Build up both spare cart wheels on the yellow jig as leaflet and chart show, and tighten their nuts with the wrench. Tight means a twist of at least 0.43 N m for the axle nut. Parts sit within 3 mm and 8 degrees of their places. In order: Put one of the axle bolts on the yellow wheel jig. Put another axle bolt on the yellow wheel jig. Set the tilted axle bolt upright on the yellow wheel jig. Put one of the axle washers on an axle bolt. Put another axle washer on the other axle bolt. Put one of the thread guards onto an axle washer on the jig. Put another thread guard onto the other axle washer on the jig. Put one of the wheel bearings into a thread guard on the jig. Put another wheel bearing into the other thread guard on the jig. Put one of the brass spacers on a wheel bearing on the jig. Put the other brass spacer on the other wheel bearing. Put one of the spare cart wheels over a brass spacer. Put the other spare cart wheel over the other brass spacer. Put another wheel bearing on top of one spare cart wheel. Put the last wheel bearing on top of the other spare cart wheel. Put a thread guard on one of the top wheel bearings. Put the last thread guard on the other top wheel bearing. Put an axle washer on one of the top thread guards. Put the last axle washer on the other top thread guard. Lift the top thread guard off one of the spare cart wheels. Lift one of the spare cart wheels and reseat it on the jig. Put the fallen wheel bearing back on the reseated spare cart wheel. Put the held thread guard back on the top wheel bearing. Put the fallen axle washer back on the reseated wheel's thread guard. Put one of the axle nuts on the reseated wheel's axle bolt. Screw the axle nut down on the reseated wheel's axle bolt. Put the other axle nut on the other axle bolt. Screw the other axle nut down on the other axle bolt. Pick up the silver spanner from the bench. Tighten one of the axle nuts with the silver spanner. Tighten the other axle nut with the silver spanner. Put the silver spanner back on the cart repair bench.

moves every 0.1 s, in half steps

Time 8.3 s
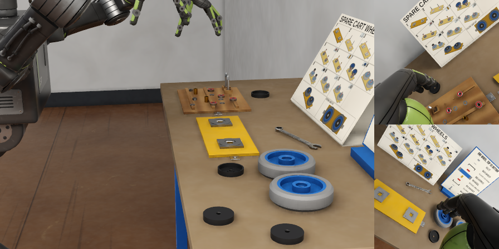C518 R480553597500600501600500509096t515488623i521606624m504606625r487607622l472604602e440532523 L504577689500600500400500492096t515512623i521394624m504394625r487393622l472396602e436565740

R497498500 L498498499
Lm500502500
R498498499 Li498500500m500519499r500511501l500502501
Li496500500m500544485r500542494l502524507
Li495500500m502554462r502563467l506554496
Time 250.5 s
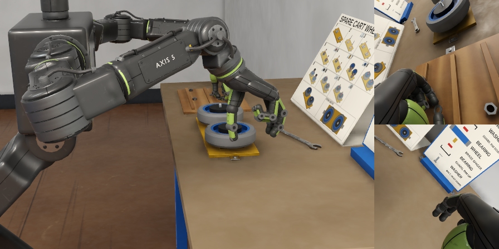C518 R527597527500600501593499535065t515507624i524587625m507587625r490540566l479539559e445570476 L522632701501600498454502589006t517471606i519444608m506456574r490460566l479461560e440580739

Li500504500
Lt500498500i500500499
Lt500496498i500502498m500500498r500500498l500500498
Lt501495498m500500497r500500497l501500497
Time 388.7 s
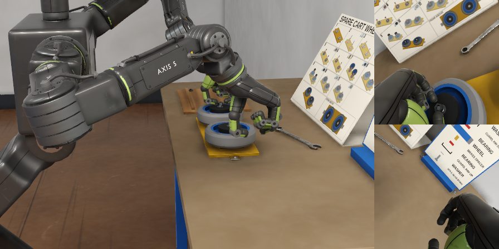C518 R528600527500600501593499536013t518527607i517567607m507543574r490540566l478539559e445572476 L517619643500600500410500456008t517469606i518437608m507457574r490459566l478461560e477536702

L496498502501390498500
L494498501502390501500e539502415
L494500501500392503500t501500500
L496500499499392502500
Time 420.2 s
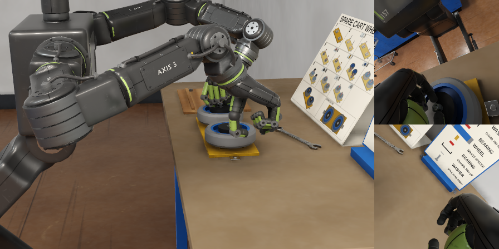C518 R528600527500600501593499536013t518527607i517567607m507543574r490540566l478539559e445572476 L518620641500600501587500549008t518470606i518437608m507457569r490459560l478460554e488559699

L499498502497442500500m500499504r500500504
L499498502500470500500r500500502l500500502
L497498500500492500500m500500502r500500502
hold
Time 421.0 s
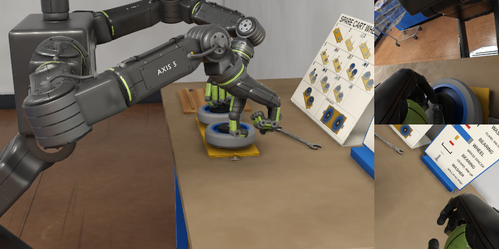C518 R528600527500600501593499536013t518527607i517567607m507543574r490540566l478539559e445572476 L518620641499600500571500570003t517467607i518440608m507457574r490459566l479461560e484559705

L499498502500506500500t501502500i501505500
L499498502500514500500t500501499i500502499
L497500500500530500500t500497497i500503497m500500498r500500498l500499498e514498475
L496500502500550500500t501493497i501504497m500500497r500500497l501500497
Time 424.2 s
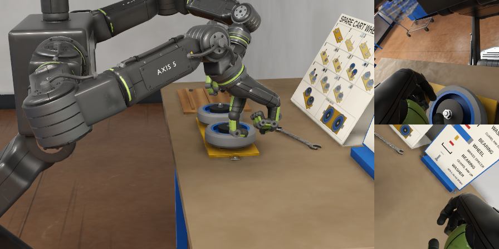C518 R528600527500600501593499536013t518527607i517567607m507543574r490540566l478539559e445573476 L517611641499600500560500580012t517472606i517434608m506456574r491460566l479461559e481553708

hold
B502501504
B507506517
B513512535
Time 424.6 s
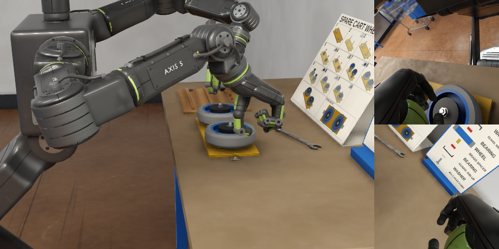C518 R532600531501600502592499539013t518527607i517567607m507543574r490540566l478539559e449573477 L517611645500600500558500582012t517472606i517434608m506456574r491460566l479461559e480553710

L501502508 B519517550
B523521560
B525522563
B523521560
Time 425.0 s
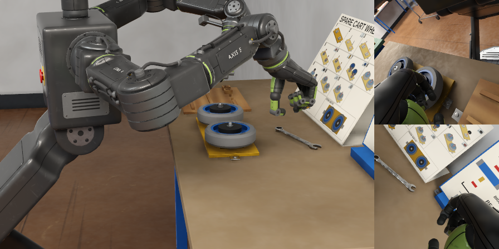C518 R553600566500600501584500555013t518527607i517567607m507543574r490540566l478539559e479573495 L518612675499600499542501591012t517472606i517434608m506456574r491460566l479461559e469554730

B519517551
B514512538
B507506519
hold
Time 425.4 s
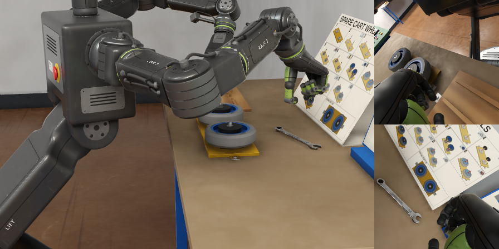C518 R561600584500600501578500562013t518527607i517567607m507543574r490540566l478539559e497572509 L515612689500600499533501594012t517472606i517434608m506456574r491460566l479461559e460553742

hold
hold
hold
hold
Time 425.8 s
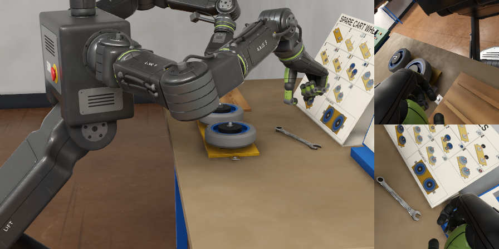C518 R561600583500600501578499562013t518527607i517567607m507543574r490540566l478539559e497572509 L515611688500600500533500594012t517472606i517434608m506456574r491460566l479461559e460553742

hold
hold
hold
hold
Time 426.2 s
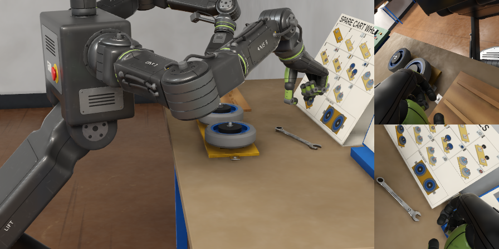C518 R561600583500600501578499562013t518527607i517567607m507543574r490540566l478539559e497573509 L515612688500600500533501594012t517472606i517434608m506456574r491460566l479461559e460553742

Rt500501499i500499500 L498494503
Rt500503499 L497468508500496500500
Rt500505498i501496499m500500498r500500498l501500498 L491442516500492500500
Rt500501500i500499500m500501500r500500501l501500500 L481448536500480500500e457478520
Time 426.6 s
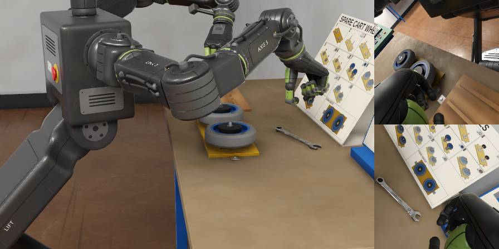C518 R561600583500600501578499562008t518530605i518564607m507543573r490540565l479539558e497573509 L514604691499600500529500596012t517472606i517434608m506456574r491460566l479461559e458551742

Rl500500501 L473472555500468500500e437486533
Rt500498501 L471490566500462500500e429498537
L472496567500462500500e429504534
Ri500501500 L472498564500464500500e430508530
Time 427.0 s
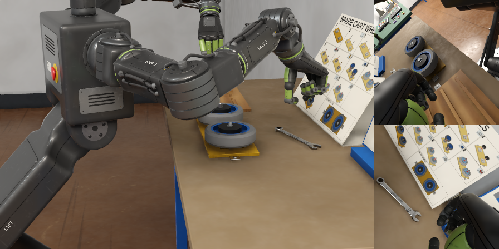C518 R561600583500600501578499562011t518529606i518565607m507544574r490540566l479539560e497572509 L509602705500600500501500600012t517472606i517434608m506456574r491460566l479461559e443550750

L472498564500464500500e428508526
L471498566500462500500
L471498566500462500500
L472498564500464500500
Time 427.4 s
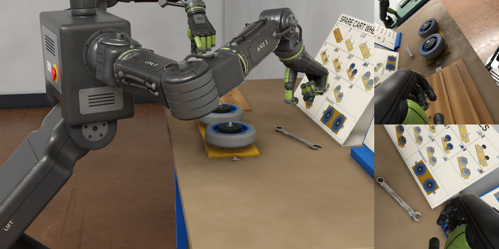C518 R561600583500600501578499562011t518529606i518566607m507544574r490540566l478539560e497572509 L503602719500600499473501596012t517472606i517434608m506456574r491460566l479461559e428553755

L472500564502464501500
L472498564502462501500e437512507
L472498564500462500500e439514504
L472498564501464498500e445522503
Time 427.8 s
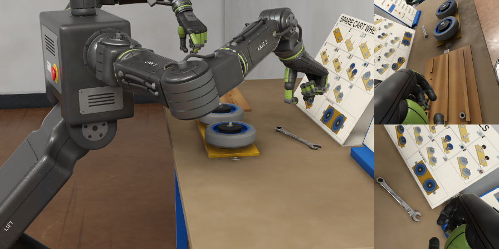C518 R561600583500600501578499562011t518529606i518566607m507544574r490540566l478539560e497572509 L497602733500600499447501585012t517472606i517434608m506456574r491460566l479461559e414557757

L472500564502464501500e444520501
L472498564502462501500
L474498561500464500500
L477498550500470500500
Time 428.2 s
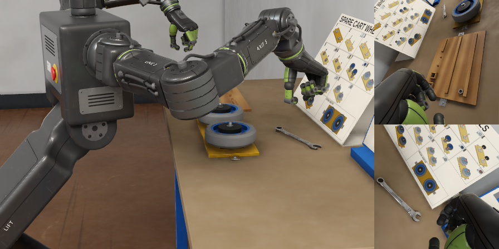C518 R561600583500600501578499562011t518529606i518566607m507544574r490540566l478539560e497572509 L491602747500600499426500567012t517472606i517434608m506456574r491460566l479461559e403562757

R496500505500498500500 L483498540502478501500
R488500529500492500500 L492498521502488501500
R477502558500484500500
R466502582500476500500
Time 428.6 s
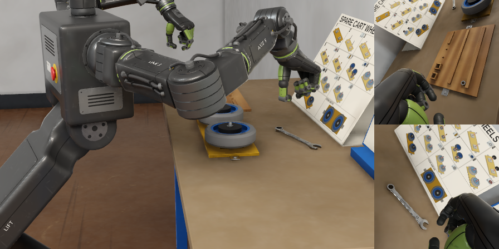C518 R557601592500600501573499569011t517529606i518566607m507544574r490540566l478539560e500573511 L490602751499600500420500561012t517472606i517434608m506456574r491460566l479461559e400564757

R461502595501472498500
R458504599503470500500
R460504593503472500500
R475500556502482501500
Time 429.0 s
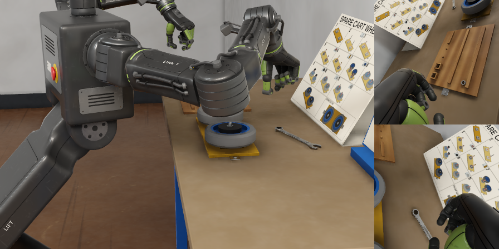C518 R548602612500600502557499582011t518529606i518566607m507544574r490540566l479539560e512575520 L490602751499600500421499561012t517472606i517434608m506456574r491460566l479461559e400564757

R491498518500494500500
R498498499
hold
hold
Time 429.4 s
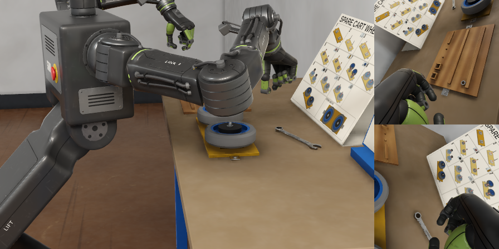C518 R548602613500600502556499583011t518529606i518566607m507544574r490540566l479539560e514575522 L490602751499600500421499561012t517472606i517434608m506456574r491460566l479461559e400564757

L498498499
L500498497
hold
L500496497
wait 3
R481500541502488501500e525494524
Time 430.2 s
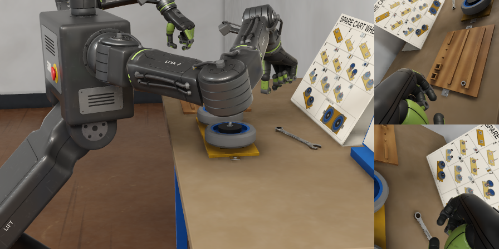C518 R548602613500600502556499583011t518529606i518566607m507544574r490540566l479539560e514575522 L490601751499600500421499561012t517472606i517434608m506456574r491460566l479461559e400564757

R465502583502474501500e551500559
R457502603501470498500e560506573
R458504601501470498500e557506581
R457504600501470498500e552504584
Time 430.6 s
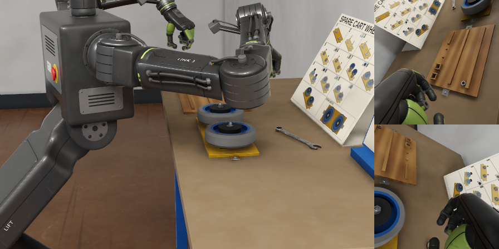C518 R540603633500600502538498593011t518529606i518566607m507544574r490540566l479539560e525575536 L490602751499600500421499561012t517472606i517434608m506456574r491460566l479461559e400564757

R456502597503470500500e545502589
R456502597503470500500
R458506596503472500500
R456506597502472501500
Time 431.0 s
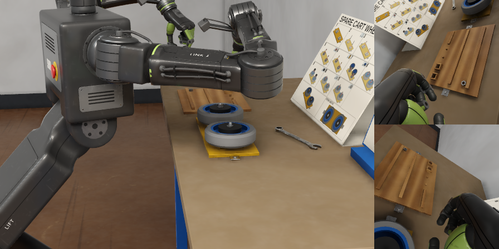C518 R531604655499600503516498599011t518529606i518566607m507544574r490540566l479539560e534576557 L490602751499600500421499561012t517472606i517434608m506456574r491460566l479461559e400563757

R456502597503470500500
R456502597501470498500
R458502596501470498500e506500602
R458502596503470500500e498498602
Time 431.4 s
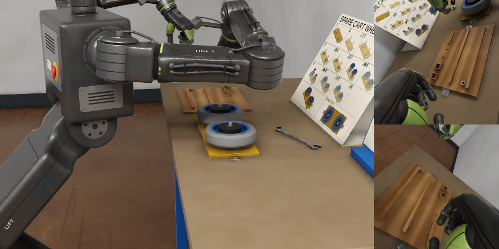C518 R521605677499600502493498600011t518529606i518566607m507544574r490540566l479539560e537577580 L490602751499600500421500561012t517472606i517434608m506456574r491460566l479461559e400563757

R458502596503472500500e490502603
R458502596503472500500e482504604
R458502596503470500500e473502605
R459506594503470500500e465502606
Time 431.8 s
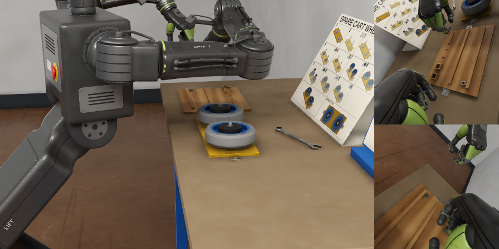C518 R512606699498600503471497596011t518529606i518566607m507544574r490540566l479539560e533577603 L490601751499600500421500561012t517472606i517434608m506456574r491460566l479461559e400563757

R458504596503470500500e457488603
R458506596503472500500e448470601 Le500502500
R459514591501472498500e438468599 Le500500500
R465538579503476500500e437484587 Le500500500
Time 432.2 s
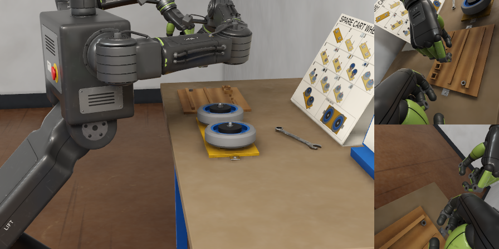C518 R503608721498600503450497586011t518529606i518566607m507544574r490540566l479539560e522573625 L490601751499600500421500561012t517472606i517434608m506456574r491460566l479461559e400564757

R473562562503482500500e440508573
R486566535503490500500e459528544
R495560514
R500534500
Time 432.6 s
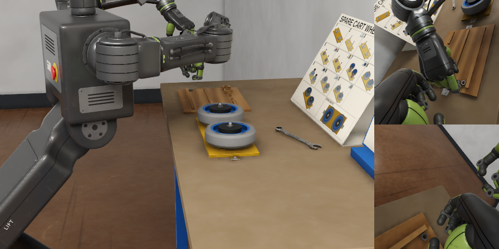C518 R499622731497600503442496581011t518529606i518566607m507544574r490540566l479539560e513577636 L490602751499600500421500561012t517472606i517434608m506456574r491460566l479461559e400564757

R500510497501500498500
hold
hold
R496510499
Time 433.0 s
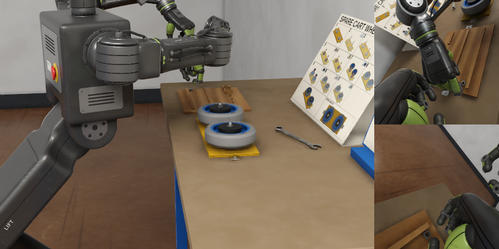C518 R499624731498600504442496581011t518529606i518566607m507544574r490540566l479539560e513578636 L490602751499600500421500561012t517472606i517434608m506456574r491460566l479461559e400564757

R497524500500498500500
R497530500
R498524499
R500516497
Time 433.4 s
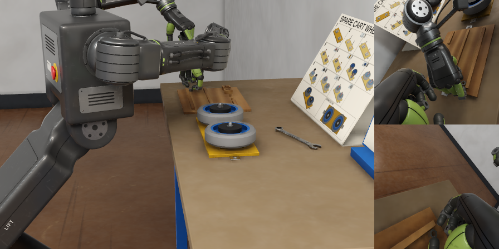C518 R499630731498600504441496581011t518529606i518566607m507544574r490540566l479539560e511581637 L490602751499600500421500561012t517472606i517434608m506456574r491460566l479461559e400564757

R500510497
hold
R498500496
hold
Ri500499500
Rt500505500i500500501
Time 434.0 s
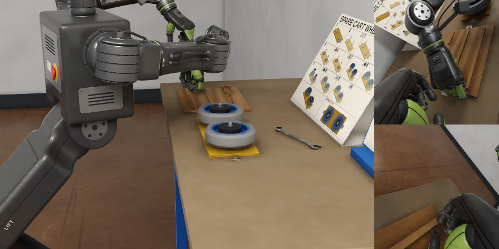C518 R499631731498600504441496581011t517529606i517566607m507544574r490540566l479539560e511582637 L490602751499600500421500561012t517472606i517434608m506456574r491460566l479461559e400564757

hold
hold
Ri500501500
hold
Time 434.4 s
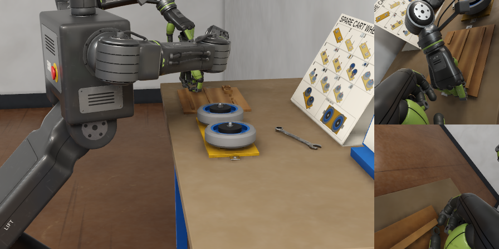C518 R499631732498600504441496581006t517533606i518566608m507544574r490540566l479539560e511582637 L490602751499600500421500561012t517472606i517434608m506456574r491460566l479461559e400564757

hold
Rt500497500i500498500r500500499
Rt500500499i500496499m500499498r500500498l500500498
Rt501503498i501494498m500500497r500500497l501500497
Rm500500497r500500497
Rt501503499i501494498m500500497r500500497l501501497
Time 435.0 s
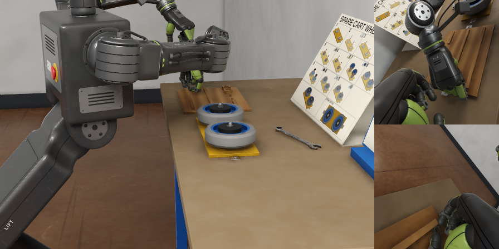C518 R498631732498600504441496581003t518535604i518564607m507544571r491540564l479539557e511582637 L490602751499600500421500561012t517472606i517434608m506456574r491460566l479461559e400564757

R499492494t500502500m500500497r500500497
R499486494m500500497r499500497l500500498
R501480496t500502500i501494498m500500497r499500497l500500498
R500480493m500500497r500500497l500500498
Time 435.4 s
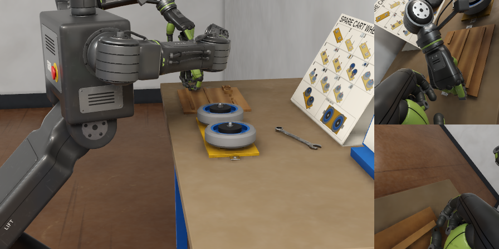C518 R498630732498600503442496581001t518538604i518563608m507544567r490540560l479540554e511581637 L490602751499600500421500561012t517472606i517434608m506456574r491460566l479461559e400564757

R499486494i501494498m500500497r500501497l500501498
Rt500502500i501496499m500500497l500501498
Rt500499502i500499502m500500506r500500505l500499504
Rt499500502i500498502m500500510r500499509l500498507
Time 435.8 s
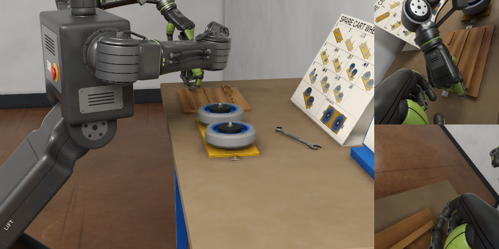C518 R499628731498600504442496581000t518539605i519557606m507544566r490540559l478540553e511581637 L490601751499600500421500561012t517472606i517434608m506456574r491460566l479461559e400564757

Rt499501502i500497502
Rt500500501i500498501m500500502r500500502l500500502
R498496496500504500500t500489501i499510500m499500501r500501501l501500501
R498496496500510500500
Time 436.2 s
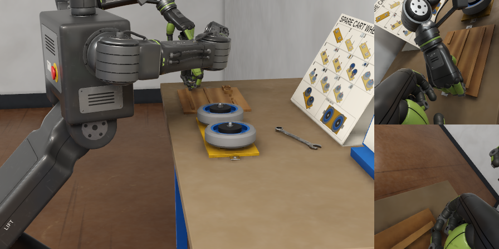C518 R498628732498600503442496582000t518537607i519557608m506543573r490540565l478539559e512581636 L490602751499600500421500561012t517472606i517434608m506456574r491460566l479461559e400564757

R500496497500512500500m500500501
R501496496500512500500t500497500
R500496497500514500500
R498496496500514500500
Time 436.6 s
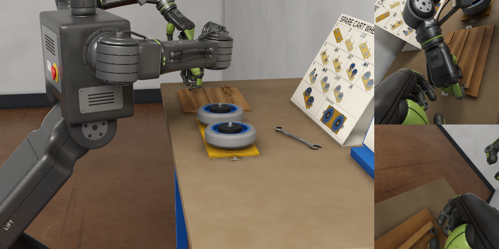C518 R499628731498600503451496587011t517528607i518565608m506543574r490540566l479539560e514580635 L490602751499600500421500561012t517472606i517434608m506456574r491460566l479461559e400564757

R498496496501514498500
R500496497503514500500
R500494497502514501500
R500494497500514500500
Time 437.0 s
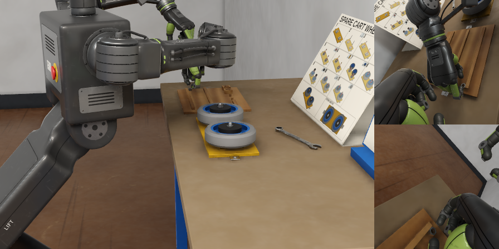C518 R499627731498600504460495592011t517528607i518565608m506543574r490540566l479539560e516578632 L490602751499600500421500561012t517472606i517434608m506456574r491460566l479461559e400564757

R498496499500512500500
R497496498500512500500
R498496496500508500500
R500496497500504500500
